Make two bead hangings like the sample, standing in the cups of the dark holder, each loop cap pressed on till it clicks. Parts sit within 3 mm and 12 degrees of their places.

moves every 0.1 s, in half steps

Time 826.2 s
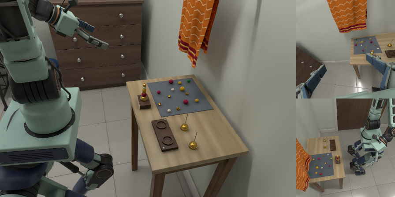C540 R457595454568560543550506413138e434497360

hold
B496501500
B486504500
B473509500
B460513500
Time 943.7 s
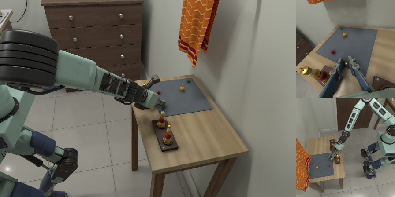C540 R521653430546566559578500438022e452549334

R500500500
hold
R500500500500500500485
hold
R500500500
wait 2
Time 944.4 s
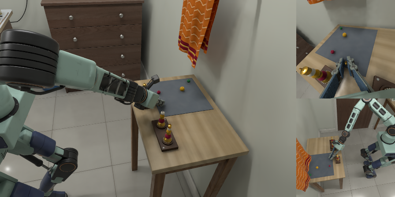C540 R521653430546566559578500438012e452549334

hold
R500498500
R498494498
R497486495
R495476491500504500500
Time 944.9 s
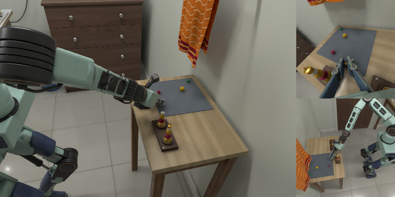C540 R521651429547566558578500437012e451548334

R496466485500508500500
R498460473500518500500
R500454464500526500500
R501450456500532500500
R504452454500534500500e459438517
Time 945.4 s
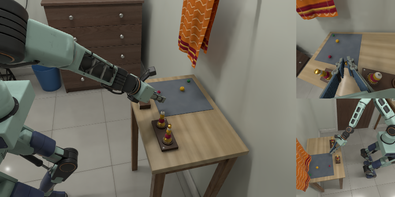C540 R520639420558567547562500422012e442536334

R504454452500534500500e460440524
R504454450500534500500e457442525
R505454446500534500500e457444527
R505456448500534500500
R502460450500532500500
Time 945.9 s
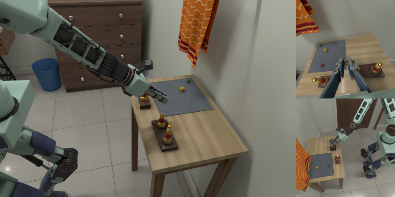C540 R521627406570567526534501406012e431520341

R503466448498530500500
R504480452498520500500
R502496462500508500500
R501504472
R501504484
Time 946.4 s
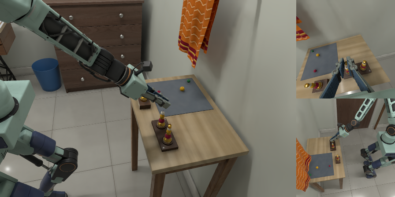C540 R521624396572567517523501403012e424515343

R499504494
R500502498498502500500
hold
R500500500500500500500
hold
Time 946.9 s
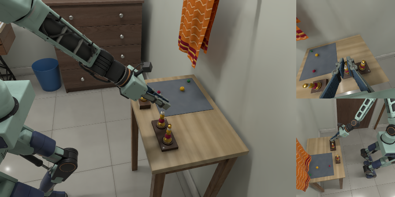C540 R521624395573567516522500403012e424515342

hold
R499510508
R497520516
R497522516
R497518508
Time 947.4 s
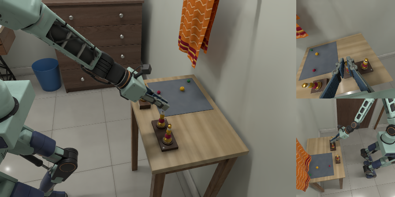C540 R521628397573567517522500403012e428518342

R497514504
R500512502
R500508500
R500508500
R500508500
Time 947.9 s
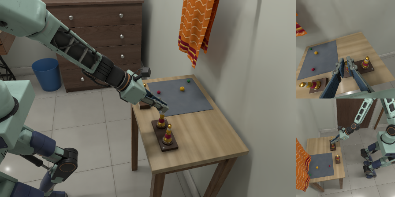C540 R521631398573567517522500403012e431521340

R500506500
hold
hold
hold
hold
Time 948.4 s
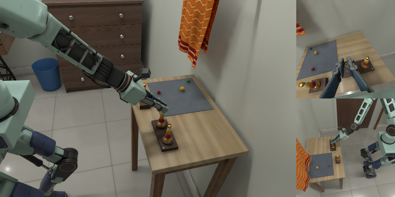C540 R521632398573567517522500403012e431521340

hold
R500508500
R500514500
R500514500
R498518500
R500522500
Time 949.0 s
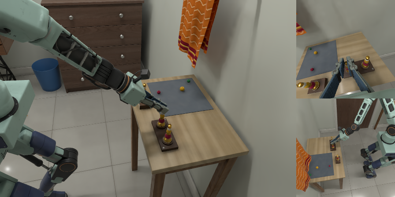C540 R521632397574566517522500403012e433523338

R500522500
R498522500
R498522500
hold
hold
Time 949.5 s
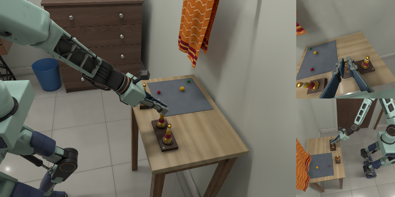C540 R521633397574565517523500403012e433524338

R498512500
R498506500
R500498500
R500490500
hold
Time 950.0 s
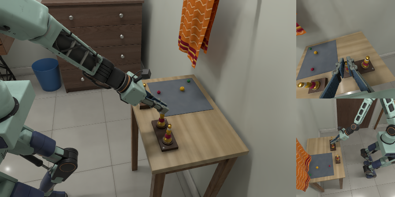C540 R521632397573567517523500403012e432522339

R498494500
hold
hold
R500504500
R500508500
R500508500
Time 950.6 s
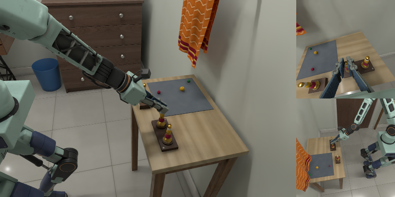C540 R521632397573567517522500403012e432522339

hold
R500502500
hold
hold
R500500500500500500513
hold
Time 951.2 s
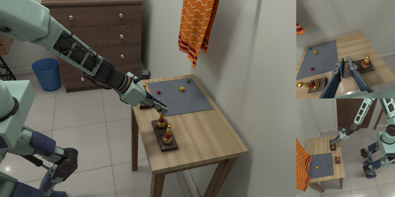C540 R521633398573567517522500403012e432523339

hold
hold
hold
hold
R492488497500500500525
R485472495
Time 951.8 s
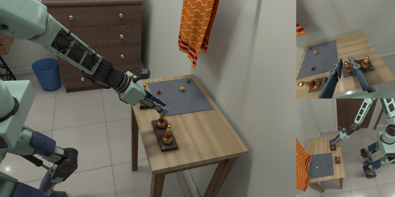C540 R520631397573567517522500403029e431521339

R475454494
R469442493
R467442492
R469446493
R477460494
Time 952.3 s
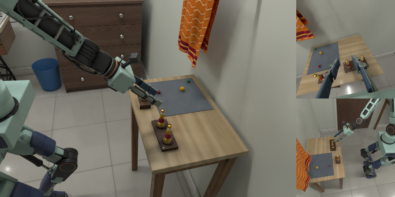C540 R511616395573567517522500403050e413508347

R485472495
R492490499
R498498500
hold
hold
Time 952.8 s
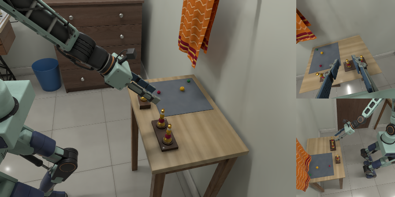C540 R510614395573567517522500403050e407505350

hold
hold
hold
hold
hold
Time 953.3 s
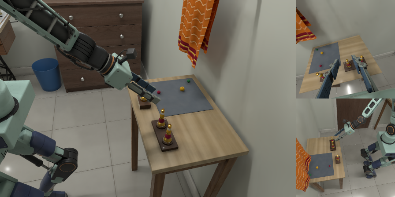C540 R510614395573567517522500403050e407505350

done
